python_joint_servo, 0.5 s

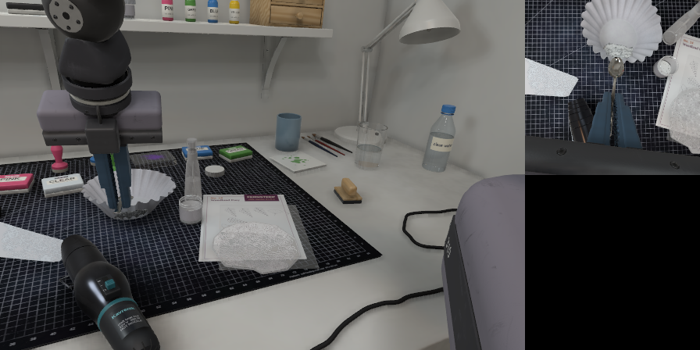R joints 11 42 97 -31 29 -111, 559 -167 102, 21 -29 -93, -81 -58 0, 6. Torso joints 810. Camera 209 214 356, 30 -87 -40, -93 -35 5
arm.servo_j([0.195, 0.733, 1.692, -0.536, 0.501, -1.939])
arm.gripper.move(0.006)
torso.move(0.810)

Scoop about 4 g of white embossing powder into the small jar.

arm.servo_j([0.255, 0.820, 1.584, -0.241, 0.577, -2.303])
arm.gripper.move(0.000)
